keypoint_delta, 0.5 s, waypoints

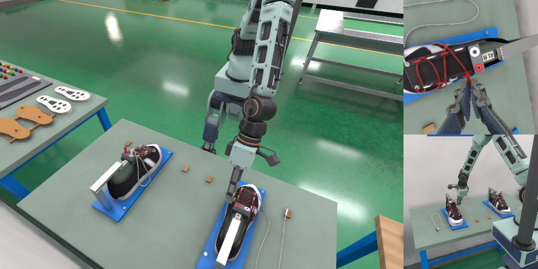R 97 563 300, -21 89 -40, -41 -45 -80, 4. Base. Camera 698, 1 71 71, 100 -2 0

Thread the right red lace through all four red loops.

R440455532503504515499511526
